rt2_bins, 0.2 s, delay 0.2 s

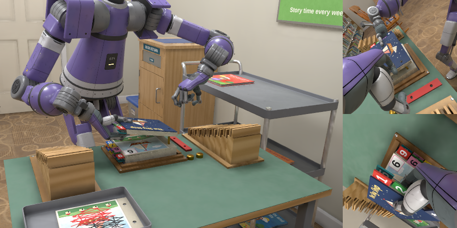R 364 -133 120, 32 95 3, 10 0 -99, 13, tips 15 34 124, 21 62 125, 4 62 125, -12 60 121. L 392 112 153, 0 1 -100, 25 97 1, 29, tips 16 -17 108, 16 -78 109, 6 -44 74, -10 -41 66. Base. Camera 1293 -787 538, -70 64 -31, 66 75 4

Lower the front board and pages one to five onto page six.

0 127 128 127 124 128 128 255 128 128 128 128 128 128 128 128 128 128 129 128 128 128 128 128 128 128 202 128 127 128 128 131 127 128 128 128 128 128 128 128 128 128
